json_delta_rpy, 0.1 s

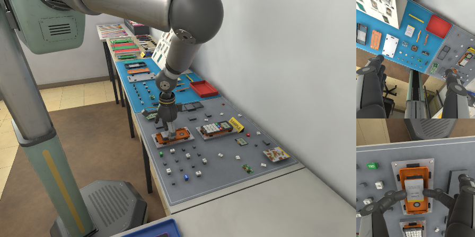R 290 -334 33, 2 2 -100, 34 94 3, 29, tips 0 -26 129, 23 91 138, 0 21 131, -23 90 138. L 596 52 429, 0 0 -100, 0 -100 0, 126, tips 0 76 145, 23 -74 147, 0 -74 147, -23 -74 147. Base. Camera -113 -866 557, 54 63 -56, 76 -65 0

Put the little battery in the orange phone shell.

{"right": {"position": {"x": -0.2, "y": -0.2, "z": -3.0}, "grip": 0.12}, "left": {"position": {"x": -0.5, "y": -0.2, "z": 0.3}}}
